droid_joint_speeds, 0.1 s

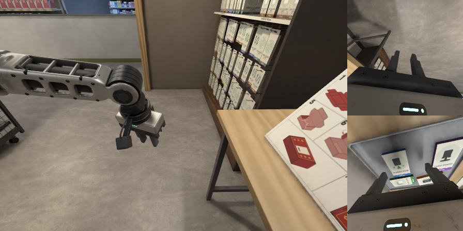R joints 111 81 -120 36 115 -77 -66, 361 -721 57, 31 6 -95, -31 95 -4, 102. L joints 108 51 -108 124 83 -74 65, 413 176 64, 26 -3 -97, 13 99 0, 30. Torso joints 281. Base. Camera 124 23 389, 78 21 -59, 26 -97 0

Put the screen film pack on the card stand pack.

[-0.57, -0.16, 0.03, -0.28, 0.47, 0.18, -0.20, 0.08, 0.00, 0.00, 0.00, 0.00, 0.00, 0.00, 0.00, 0.72, 0.000, 0.000, 0.000, 0.00]
